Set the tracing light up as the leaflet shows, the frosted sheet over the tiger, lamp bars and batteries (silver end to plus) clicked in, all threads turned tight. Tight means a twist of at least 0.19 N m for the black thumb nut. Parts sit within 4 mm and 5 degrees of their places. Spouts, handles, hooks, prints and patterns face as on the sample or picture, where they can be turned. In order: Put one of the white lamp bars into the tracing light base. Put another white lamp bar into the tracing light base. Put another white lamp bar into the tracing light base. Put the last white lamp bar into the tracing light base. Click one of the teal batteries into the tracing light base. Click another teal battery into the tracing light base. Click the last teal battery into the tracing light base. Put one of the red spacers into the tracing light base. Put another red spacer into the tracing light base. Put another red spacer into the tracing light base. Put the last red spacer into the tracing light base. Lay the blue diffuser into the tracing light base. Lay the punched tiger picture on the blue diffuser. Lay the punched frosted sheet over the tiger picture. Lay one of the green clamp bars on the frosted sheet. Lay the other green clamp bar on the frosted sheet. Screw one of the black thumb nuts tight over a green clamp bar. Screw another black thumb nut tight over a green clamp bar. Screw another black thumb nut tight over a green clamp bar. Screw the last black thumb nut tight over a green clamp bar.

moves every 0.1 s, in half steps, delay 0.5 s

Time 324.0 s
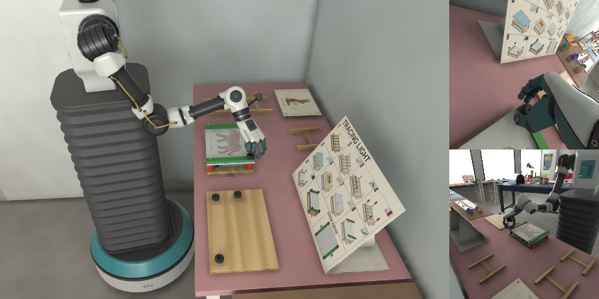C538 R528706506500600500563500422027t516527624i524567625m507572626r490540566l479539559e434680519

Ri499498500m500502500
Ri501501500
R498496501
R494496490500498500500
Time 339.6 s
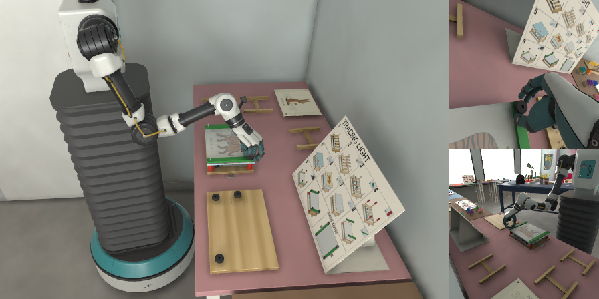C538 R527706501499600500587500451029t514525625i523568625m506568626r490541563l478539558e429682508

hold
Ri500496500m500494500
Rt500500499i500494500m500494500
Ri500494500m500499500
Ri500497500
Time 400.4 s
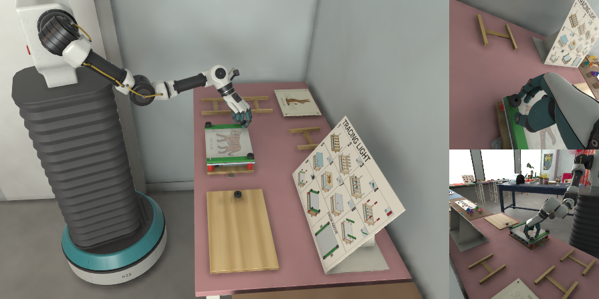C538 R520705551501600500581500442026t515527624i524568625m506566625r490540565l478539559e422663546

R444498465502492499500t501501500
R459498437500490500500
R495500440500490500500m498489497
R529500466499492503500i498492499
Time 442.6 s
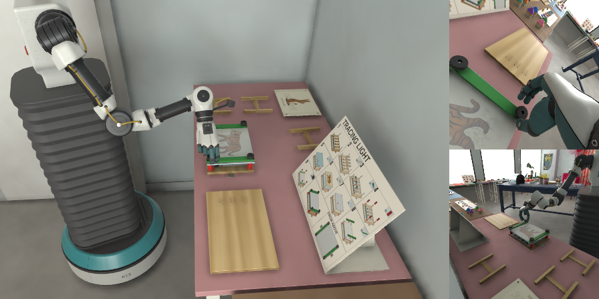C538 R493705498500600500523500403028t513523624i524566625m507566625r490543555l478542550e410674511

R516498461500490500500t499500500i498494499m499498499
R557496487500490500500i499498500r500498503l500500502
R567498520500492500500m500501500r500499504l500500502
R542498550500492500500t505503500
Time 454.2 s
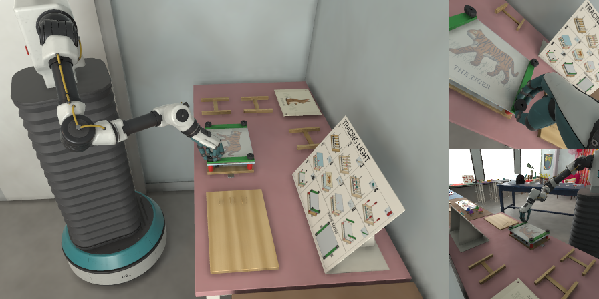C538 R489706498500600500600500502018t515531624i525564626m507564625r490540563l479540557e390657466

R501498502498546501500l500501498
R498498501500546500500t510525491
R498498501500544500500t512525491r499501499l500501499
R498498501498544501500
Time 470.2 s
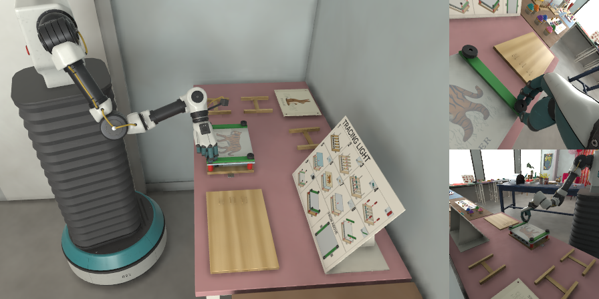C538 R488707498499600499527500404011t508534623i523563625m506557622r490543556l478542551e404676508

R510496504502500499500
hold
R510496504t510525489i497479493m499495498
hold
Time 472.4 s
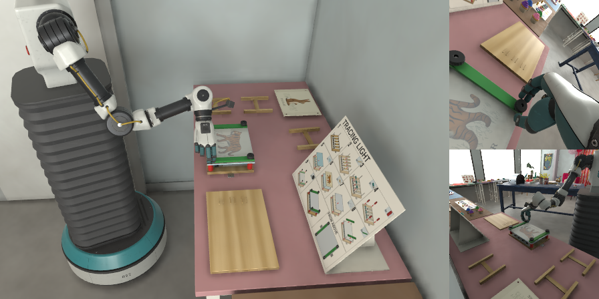C538 R489706498499600500514500401030t515525624i524570625m507570625r490540566l479539559e407675511

hold
R498496501500488500500t500503499m500498499
R498496501500474500500t501512497i499495499m500494498r500500498l500500499
R498496501500450500500t500504499i500499500m500498499r500499500l500499500
R498498501500430500500t501512497i499494499m499494498r500500498l500500498
R500496500500416500500t500495502i501501501m500503502r500500501l500500501
R500496500500414500500t500493502
R500496500502412499500t498492502
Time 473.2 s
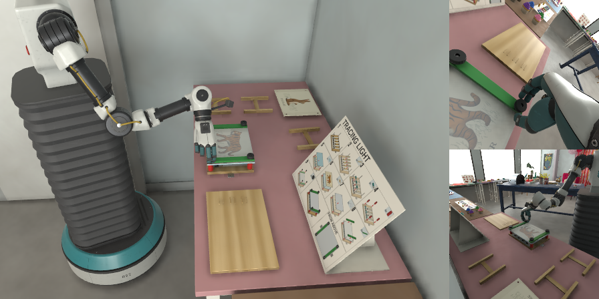C538 R489706498499600500522500402025t515528623i523569625m507567624r490540566l479539559e406676509

R498498501502416499500t499497500m500501500
R499496503502432499500
R500496504502452499500t500502500
R500496504502474499500t500501500
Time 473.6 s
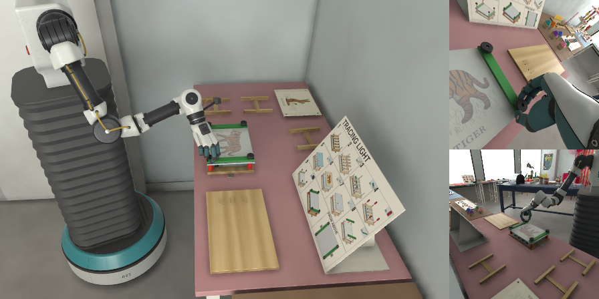C538 R489706498499600499567500425025t516527624i524568625m506567625r490540565l478539559e397676496

R500496504500490500500
R499498503
hold
R500498500
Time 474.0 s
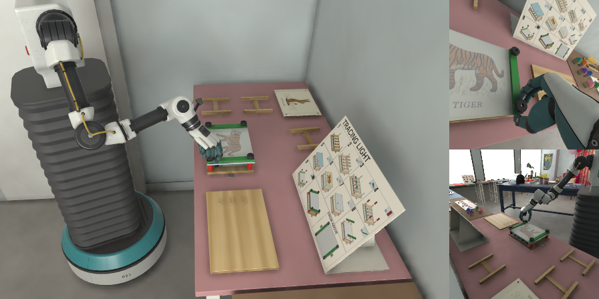C538 R489706498499600499593500464029t515524624i524568625m506568625r490540566l478539560e391668479

hold
hold
R503498501
hold
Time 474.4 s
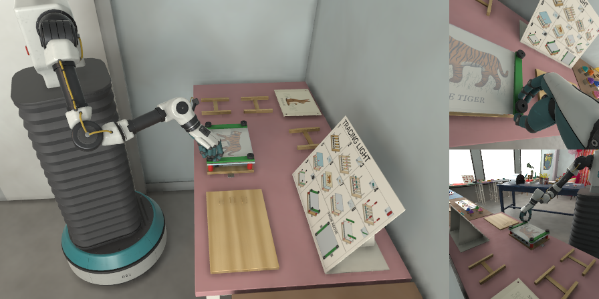C538 R489706499499600499595500468028t515525625i524568625m506568625r490540566l478539560e391667478

hold
hold
Rt500506500i500495500m500495500
hold
Ri500494500m500495500
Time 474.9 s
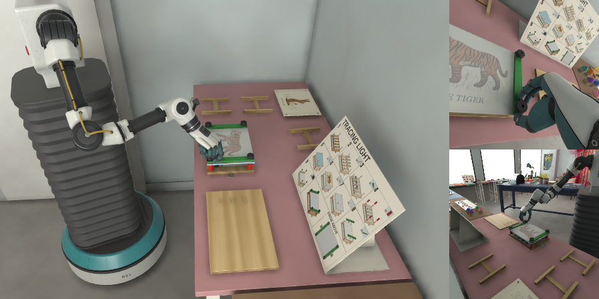C538 R489706498499600499595500468028t515525625i524568625m506568625r490540566l478539560e391667478

Rt500500499i500494500m500495500
Rt500502500i500498500m500499500
Rt501514496i499494498m500494497r500500499l501500499
Rt502526492i498490496m499490495r500500497l501500497
Rt504534486i497486494m499486493
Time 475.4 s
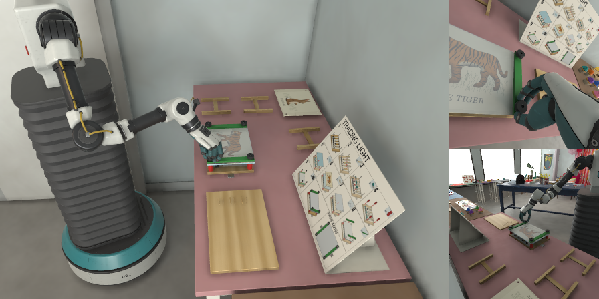C538 R489706498499600500595500468021t515528625i524564626m506564626r490540566l478539560e391667478

R499496503500502500500t504532487r500500497
R499496503500514500500i497485495m500486494r500500497l501500498
R501496502500526500500i497485494l501500498
R499496503500534500500t504531487r500500497l500500498
R499496503499536498500m499485493r500500497l500500498
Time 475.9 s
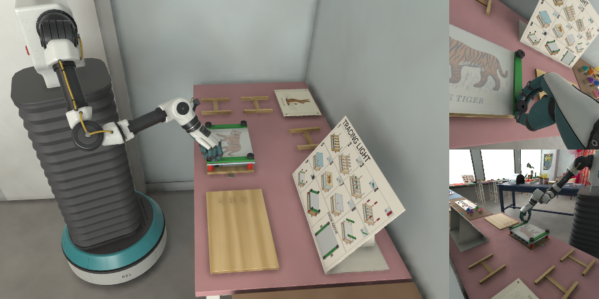C538 R489706498499600500595500468017t515530624i524562625m506562625r490540564l479539558e391667478

R498496501497536499500
R498496501498536501500t509531487i498486495r500501497l500501498
R496496500500538500500
R496496500500538500500
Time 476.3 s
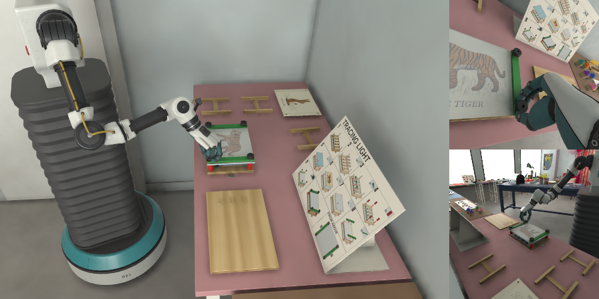C538 R489706499499600500589501455016t513531624i524561625m506563625r490540561l479539555e392671483

R496496500500536500500t513531487m499483492r499501499l500501499
R496496500498538501500
R496496500498538501500t517530487i496488495m499481491r500501499l500501499
R493496499498538501500
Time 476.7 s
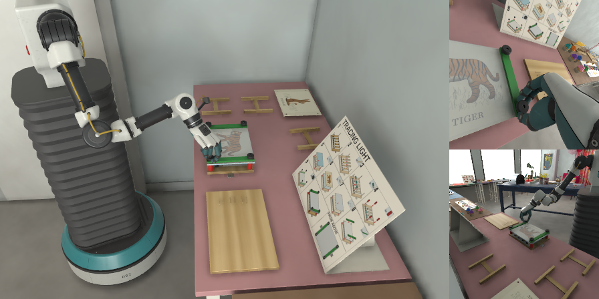C538 R489707499500600500576500435015t509532624i525560625m506564626r490541557l479540553e394675492

R496494500500538500500t519530487i495486494m500483492r500502499
R499494503500538500500
R499494503500538500500i496483493m500486493
R499494503500538500500
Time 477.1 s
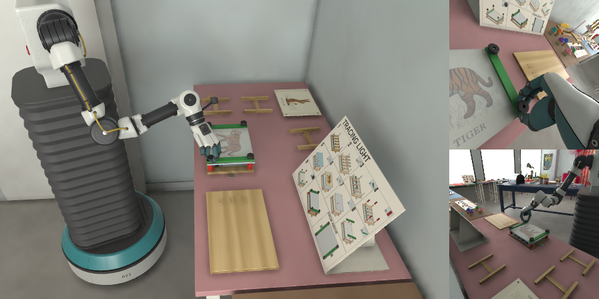C538 R489707499500600499560499420014t506532623i526559625m506564626r490541557l478541552e397676498

R499494503500538500500t519530487i496482493
R499494503500534500500
R499494503500524500500t521530487i495482493m498485493
hold
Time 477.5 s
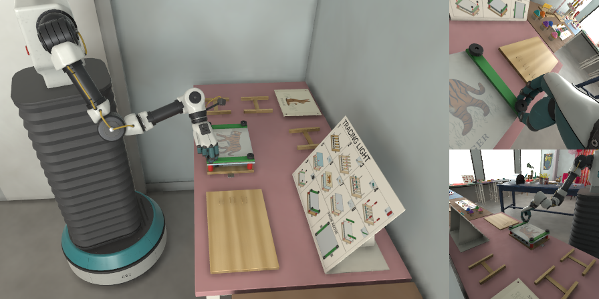C538 R489707498500600499536499407014t508533623i524562625m506561625r490543556l478542551e402676506

hold
hold
R496496500500490500500t509516495i498491497m500491496
R496496500500476500500t499500500i500499500m501500500
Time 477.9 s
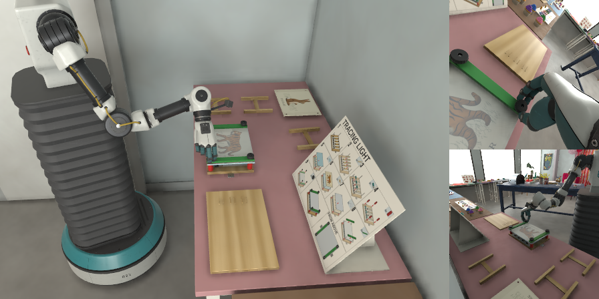C538 R489707499500600499516499401015t510532624i525562625m507563625r490543556l478542551e407675511

R496496500500450500500t499498500i500502500m500502500
R496496502501430502500t499496500i500504500m500504500
R496496502500416500500t501494500i499506500m500506500r500499502l500499501
R498496501500414500500i499506500r500496503l500498504
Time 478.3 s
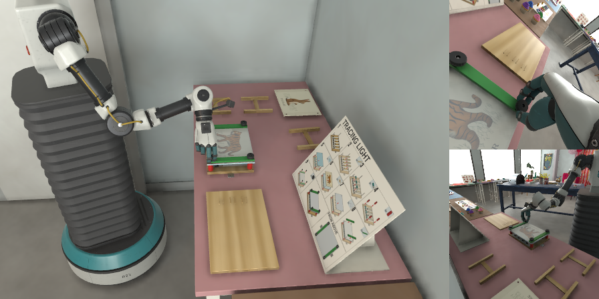C538 R489706499500600499515499401016t513532624i525562625m505563625r490543556l478542551e407675511

R498498501500414500500t502498500i499502500m501501500r500499505l500499503
R501496502500416500500r500499504l501499505
R499496503502434499500r500501505l501499504
R500496504502452499500r500499505l501499504
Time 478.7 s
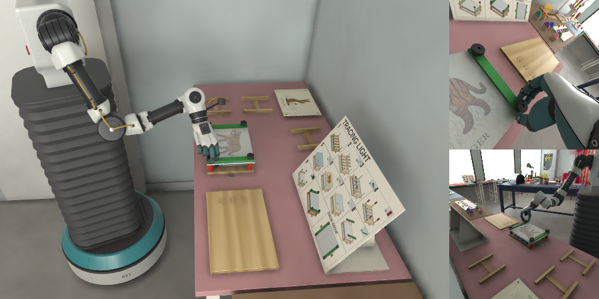C538 R489706499499600499556500417025t513527624i525566625m505567625r490543556l478541551e399676501

R500498504502474499500l500500502
Rr500500502l500500502
Rr500500501
Rr500500501
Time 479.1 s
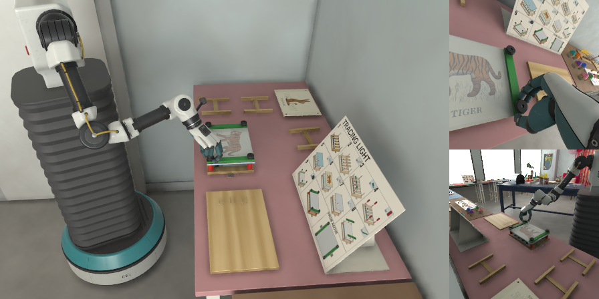C538 R489706498500600499590500457028t514525624i524568625m506568625r490541562l478539557e391670482

hold
Rt501505500i500495500m500495500
hold
Ri500495500m500495500
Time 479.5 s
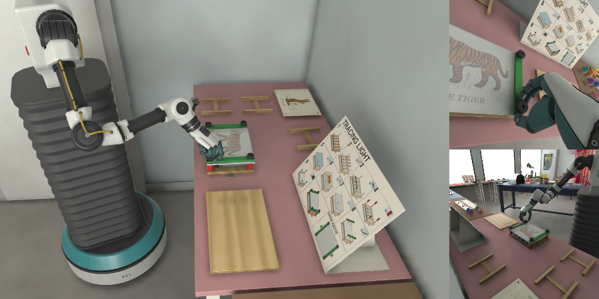C538 R489706499500600500595500468028t514525624i524568625m506568625r490540566l478539560e391667478

Rt500499500i500495500m500499500
Rt500500499i500499500
Rt501512497i499495498m500494497r500500499l501500499
Rt502523493i498490496m500488495r500500497l501500497
hold
R498496501500508500500i498490497r500500497l501500497
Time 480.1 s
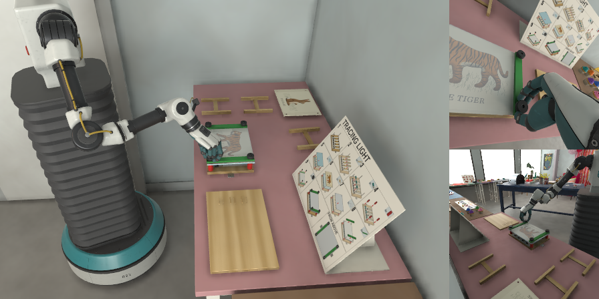C538 R489706499500600500595500468021t515528624i524563626m506565626r490540566l478539560e391667478

R499496498500520500500r500500497l501500497
R499496498500532500500
R499496498498536501500t502522492i499489496m499488495r500500497l500500498
R497496499498536501500t503525491i498488496m499487494r500500497l500500498
R497496499498536501500t505528489i498488495m499485493l500500498
R497496499500536500500t506529488i497488495m499484493r500501498l500501498
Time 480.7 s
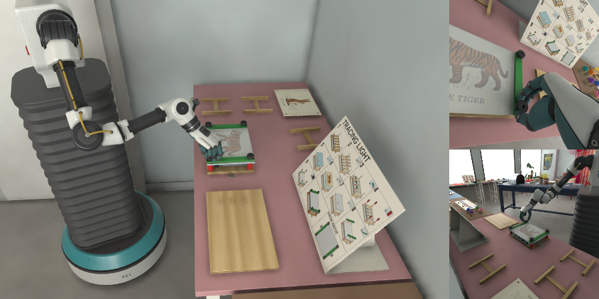C538 R489706499500600500594500467018t515530624i524562625m507564625r490540563l479539557e391668478

R497496499498538501500t508529488
R495496498498538501500m498484493r499501498l500501499
R495496498498538501500
R495496498499538498500t513528488m498483492r499501499l500501499
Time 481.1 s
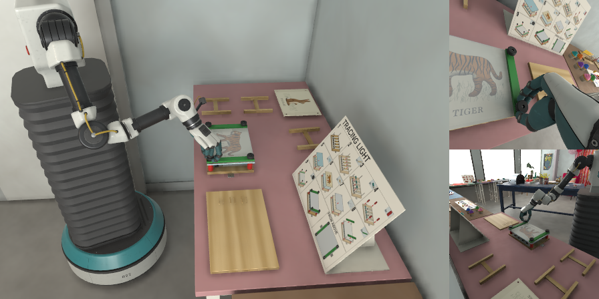C538 R489706499500600500583500445017t512531624i524561625m507564625r491540559l479539554e393673488

R494496496498538501500
R494494496498538501500t516528489i498489496r500502499l500501499
R492494497498540501500
R492494497498540501500t519528489m499482492
